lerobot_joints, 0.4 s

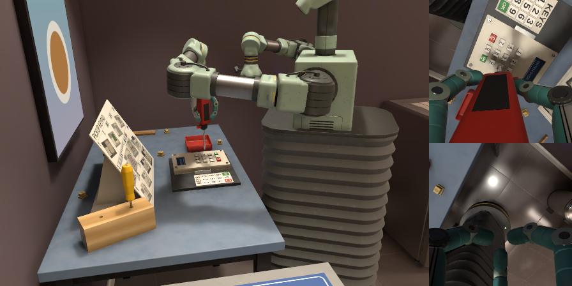R joints 103 79 -88 127 -123 125 -25, 341 -385 1049, 0 0 -100, -86 -50 0, 20, tips 0 -18 133, 16 9 133, -15 9 133. L joints 96 10 -82 93 -124 124 124, 453 -17 1057, -6 1 -100, 12 99 0, 40, tips 0 25 146, 34 -14 148, -16 -15 144. Torso joints 383. Base. Camera 7 1225 1446, 29 -89 -35, -96 -29 -4
{"right_j1.pos": 103.1, "right_j2.pos": 79.1, "right_j3.pos": -87.6, "right_j4.pos": 127.1, "right_j5.pos": -122.7, "right_j6.pos": 125.1, "right_j7.pos": -25.0, "right_grip.pos": 14, "right_thumb_x.pos": 0.0, "right_thumb_y.pos": -17.5, "right_thumb_z.pos": 132.6, "right_index_x.pos": 15.9, "right_index_y.pos": 8.6, "right_index_z.pos": 132.7, "right_middle_x.pos": -15.4, "right_middle_y.pos": 8.8, "right_middle_z.pos": 132.8, "left_j1.pos": 95.8, "left_j2.pos": 10.3, "left_j3.pos": -81.7, "left_j4.pos": 93.2, "left_j5.pos": -123.6, "left_j6.pos": 123.8, "left_j7.pos": 124.2, "left_grip.pos": 28, "left_thumb_x.pos": 0.0, "left_thumb_y.pos": 24.8, "left_thumb_z.pos": 145.9, "left_index_x.pos": 34.5, "left_index_y.pos": -13.6, "left_index_z.pos": 147.9, "left_middle_x.pos": -16.3, "left_middle_y.pos": -15.4, "left_middle_z.pos": 143.9, "t1.pos": 382.7, "forward.pos": 0.0, "left.pos": 0.0, "turn_left.pos": 0.0}

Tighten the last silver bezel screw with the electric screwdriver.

{"right_j1.pos": 103.2, "right_j2.pos": 79.3, "right_j3.pos": -87.6, "right_j4.pos": 127.1, "right_j5.pos": -122.7, "right_j6.pos": 125.1, "right_j7.pos": -25.1, "right_grip.pos": 14, "right_thumb_x.pos": 0.0, "right_thumb_y.pos": -17.6, "right_thumb_z.pos": 132.7, "right_index_x.pos": 15.1, "right_index_y.pos": 8.0, "right_index_z.pos": 132.8, "right_middle_x.pos": -14.6, "right_middle_y.pos": 8.2, "right_middle_z.pos": 132.8, "left_j1.pos": 99.1, "left_j2.pos": 21.5, "left_j3.pos": -87.0, "left_j4.pos": 88.6, "left_j5.pos": -120.8, "left_j6.pos": 122.2, "left_j7.pos": 104.3, "left_grip.pos": 18, "left_thumb_x.pos": -1.0, "left_thumb_y.pos": -4.1, "left_thumb_z.pos": 130.8, "left_index_x.pos": -10.4, "left_index_y.pos": 9.0, "left_index_z.pos": 121.4, "left_middle_x.pos": 10.9, "left_middle_y.pos": 3.0, "left_middle_z.pos": 124.4, "t1.pos": 382.7, "forward.pos": 0.0, "left.pos": 0.0, "turn_left.pos": 0.0}
